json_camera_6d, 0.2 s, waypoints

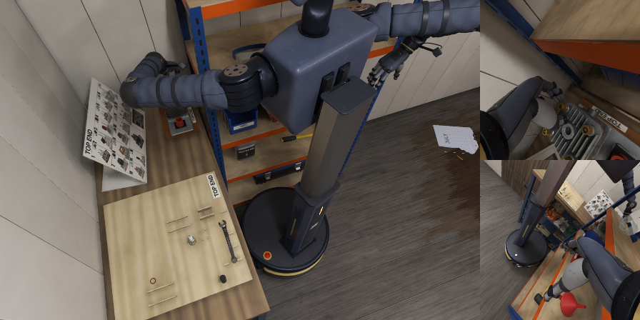R 602 -322 1260, 3 56 83, -88 41 -24, 96, tips 15 -12 123, 21 106 124, 4 106 125, -13 107 122, -28 104 102. L -297 -355 1385, 2 55 83, -13 83 -55, 29, tips 15 -24 124, 23 -69 125, 6 -68 125, -10 -40 64, -22 -40 58. Base. Camera 1135, -4 -55 -83
{"right": {"position": [0.602, -0.322, 1.260], "rotation": [0.473, 0.723, -0.503, -0.880, 0.411, -0.238], "gripper": 0.096, "thumb": [0.015, -0.012, 0.123], "index": [0.021, 0.106, 0.124], "middle": [0.004, 0.106, 0.125], "ring": [-0.013, 0.107, 0.122], "little": [-0.028, 0.104, 0.102]}, "left": {"position": [-0.297, -0.355, 1.385], "rotation": [0.991, 0.101, -0.088, -0.133, 0.826, -0.547], "gripper": 0.029, "thumb": [0.015, -0.024, 0.124], "index": [0.023, -0.069, 0.125], "middle": [0.006, -0.068, 0.125], "ring": [-0.010, -0.040, 0.064], "little": [-0.022, -0.040, 0.058]}, "base": [0.000, 0.000, 0.000]}

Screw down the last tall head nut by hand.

{"right": {"position": [0.602, -0.322, 1.259], "rotation": [0.474, 0.723, -0.502, -0.880, 0.411, -0.238], "gripper": 0.096, "thumb": [0.015, -0.012, 0.123], "index": [0.021, 0.106, 0.124], "middle": [0.004, 0.106, 0.125], "ring": [-0.013, 0.107, 0.122], "little": [-0.028, 0.104, 0.102]}, "left": {"position": [-0.296, -0.354, 1.385], "rotation": [0.993, -0.107, 0.039, 0.111, 0.823, -0.558], "gripper": 0.030, "thumb": [0.015, -0.024, 0.124], "index": [0.023, -0.070, 0.126], "middle": [0.006, -0.068, 0.125], "ring": [-0.010, -0.040, 0.065], "little": [-0.022, -0.040, 0.060]}, "base": [0.000, 0.000, 0.000]}
